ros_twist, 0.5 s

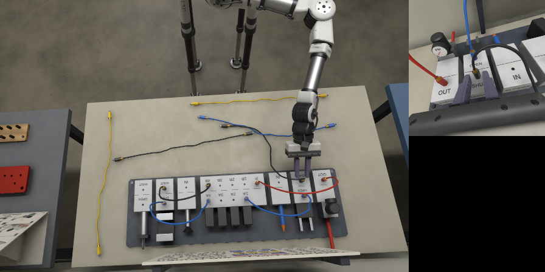R 894 249 81, 82 0 -57, -1 -100 -1, 24. Base. Camera 1088 -66 1110, -33 -3 -94, 5 100 -4

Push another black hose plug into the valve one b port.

twist: {linear: {x: -0.152, y: -0.061, z: 0.083}, angular: {x: -0.03, y: 0.33, z: 0.33}}
gripper: {position: 0.024}
cmd_vel: {linear: {x: 0.000, y: 0.000}, angular: {z: 0.000}}
